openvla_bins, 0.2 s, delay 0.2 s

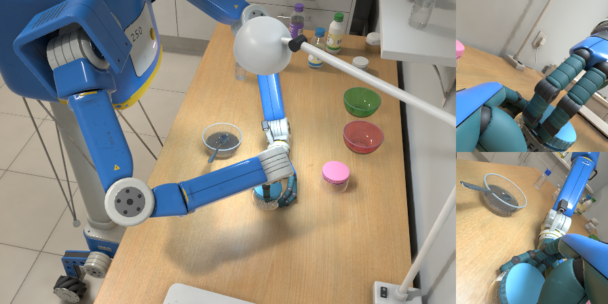R 103 91 1238, -1 70 71, 18 -70 69, 66, tips 9 7 124, 23 87 125, 5 89 125. L 110 112 1268, -61 71 -35, -78 -45 44, 71, tips 14 -5 124, 21 -91 125, 4 -92 125. Camera 1002, 0 -70 -71

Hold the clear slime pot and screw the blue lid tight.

127 127 128 128 124 125 137 129 129 128 127 128 128 128 128 128 128 127 128 128 129 129 148 128 128 128 128 128 128 128 128 128
